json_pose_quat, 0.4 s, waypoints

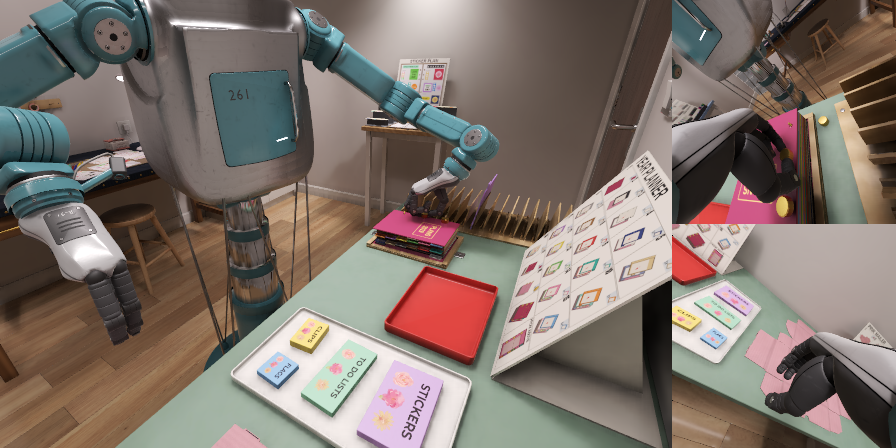R 396 -404 163, 0 0 -100, 100 0 0, 33, tips 15 23 124, 21 71 125, 4 71 125. L 409 278 54, 0 0 -100, 76 65 0, 5, tips 18 -32 106, 18 -60 108, 6 -43 73. Base. Camera 794 -447 427, -63 64 -44, 72 69 -2
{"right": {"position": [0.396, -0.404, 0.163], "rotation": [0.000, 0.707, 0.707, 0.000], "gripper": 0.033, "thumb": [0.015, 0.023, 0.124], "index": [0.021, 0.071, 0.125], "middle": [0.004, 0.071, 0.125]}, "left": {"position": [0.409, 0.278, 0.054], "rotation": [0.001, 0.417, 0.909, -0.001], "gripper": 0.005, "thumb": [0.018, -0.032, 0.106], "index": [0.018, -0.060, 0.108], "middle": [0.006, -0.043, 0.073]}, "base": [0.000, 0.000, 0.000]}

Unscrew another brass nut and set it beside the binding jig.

{"right": {"position": [0.396, -0.404, 0.162], "thumb": [0.015, 0.022, 0.124]}, "left": {"position": [0.410, 0.279, 0.054], "rotation": [0.000, 0.139, 0.990, -0.001], "gripper": 0.000, "thumb": [0.019, -0.041, 0.102], "index": [0.020, -0.050, 0.103], "middle": [0.006, -0.043, 0.068]}}
